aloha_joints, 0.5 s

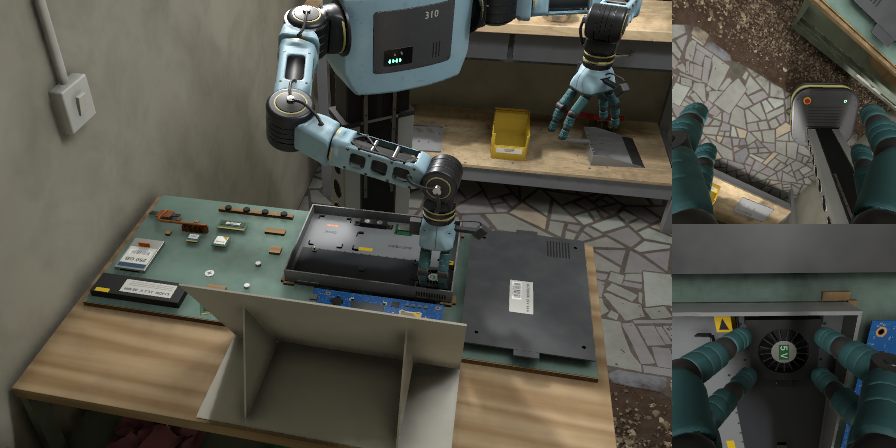R joints 76 32 -90 81 79 -80 84, 540 -145 45, 0 0 -100, 83 -56 0, 47, tips 19 -32 131, 19 31 131, -19 31 131, -19 -31 131. L joints 96 71 -86 121 -84 97 -39, 415 269 219, 0 0 -100, 0 -100 0, 112, tips 19 66 131, 19 -66 131, -19 -66 131, -19 66 131. Torso joints 737. Base. Camera 1407 -665 925, -75 27 -60, 36 93 -3
[1.684, 1.233, -1.503, 2.119, -1.460, 1.694, -0.677, 1.00, 0.019, 0.066, 0.131, 0.019, -0.066, 0.131, -0.019, -0.066, 0.131, -0.019, 0.066, 0.131, 1.326, 0.552, -1.574, 1.406, 1.373, -1.401, 1.469, 0.42, 0.019, -0.032, 0.131, 0.019, 0.031, 0.131, -0.019, 0.031, 0.131, -0.019, -0.031, 0.131, 0.737, 0.000, 0.000, 0.000]

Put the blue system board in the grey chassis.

[1.684, 1.233, -1.503, 2.119, -1.460, 1.694, -0.677, 1.00, 0.019, 0.066, 0.131, 0.019, -0.066, 0.131, -0.019, -0.066, 0.131, -0.019, 0.066, 0.131, 1.364, 0.574, -1.549, 1.437, 1.398, -1.452, 1.434, 0.41, 0.019, -0.031, 0.131, 0.019, 0.032, 0.131, -0.019, 0.032, 0.131, -0.019, -0.032, 0.131, 0.737, 0.000, 0.000, 0.000]
